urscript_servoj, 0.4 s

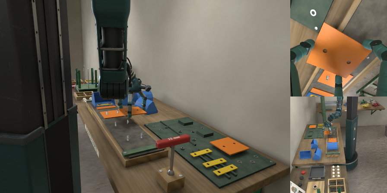R joints -102 15 93 -37 -91 -118, 59 415 946, 1 0 -100, -83 -56 -1, 112, tips 0 -64 154, 56 32 152, -55 32 152. Torso joints 812. Base. Camera 206 -428 1242, -10 96 -26, 99 11 4
servoj([-1.7868, 0.2689, 1.6232, -0.6507, -1.5860, -2.0606])
rq_move(62)
set_thumb([0.000, -0.064, 0.154])
set_index([0.056, 0.032, 0.152])
set_middle([-0.055, 0.032, 0.152])
set_torso([0.812])
set_base([0.000, 0.000, 0.0000])

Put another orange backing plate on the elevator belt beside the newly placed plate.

servoj([-1.9259, 0.3281, 1.5303, -0.6802, -1.6438, -1.9317])
rq_move(88)
set_thumb([0.000, -0.057, 0.154])
set_index([0.035, 0.023, 0.152])
set_middle([-0.034, 0.023, 0.152])
set_base([0.000, 0.000, 0.0002])
